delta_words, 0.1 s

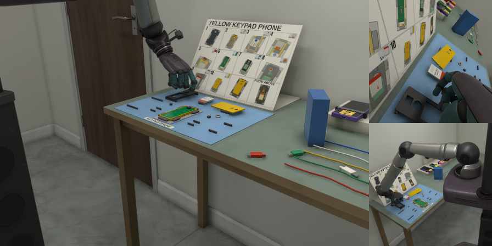R -15 346 1158, 5 100 5, 71 0 -71, 32, tips 15 14 109, 16 79 110, 6 43 74, -10 40 66, -22 39 59. Base. Camera 366, -1 37 93, 100 2 0

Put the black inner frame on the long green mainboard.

R right 1 down 6 tipaway 0 open 1t501500501i500500500m499500500r500500500l500500499 B500500500
